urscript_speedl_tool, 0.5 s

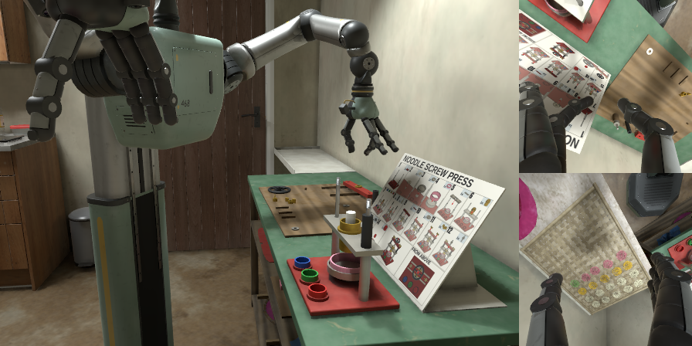R -155 30 398, 0 100 0, 40 0 92, 126, tips 0 -75 145, 23 74 147, 0 74 147, -23 74 147. L 286 180 1101, 0 100 0, -61 0 79, 35, tips 0 27 145, 23 -98 133, 0 -26 147, -23 -101 131. Base. Camera 469, 0 22 98, 100 1 0

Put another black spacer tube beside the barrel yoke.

speedl(in_tool([0.000, 0.002, -0.001, 0.00, 0.00, 0.00]), a=5) # right
rq_move(0) # right
set_thumb([0.000, 0.000, 0.000]) # right
set_index([0.000, 0.000, 0.000]) # right
set_middle([0.000, 0.000, 0.000]) # right
set_ring([0.000, 0.000, 0.000]) # right
speedl(in_tool([-0.197, 0.140, 0.105, 0.00, 0.01, -0.36]), a=5) # left
rq_move(184) # left
set_thumb([0.000, 0.000, 0.000]) # left
set_index([0.000, 0.000, 0.000]) # left
set_middle([0.000, 0.000, 0.000]) # left
set_ring([0.000, 0.000, 0.000]) # left
set_base([0.000, 0.000, 0.000])
